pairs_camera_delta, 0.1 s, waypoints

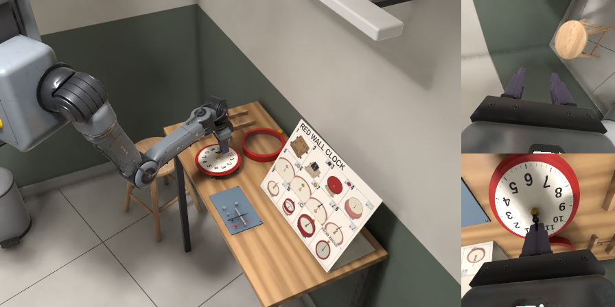R -23 -17 1793, 14 68 72, -42 -61 67, 4. L -567 -191 1913, 43 -5 90, -47 84 27, 50. Base. Camera 1279, 0 -74 -68

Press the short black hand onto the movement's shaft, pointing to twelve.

R: position x=-3 y=+1 z=-1 rotation rx=+2.6 ry=+4.1 rz=-4.8 grip=-4 | L: rotation rx=+0.1 ry=+0.2 rz=-0.1 | base forward=+0 left=+0 turn_left=+0.0
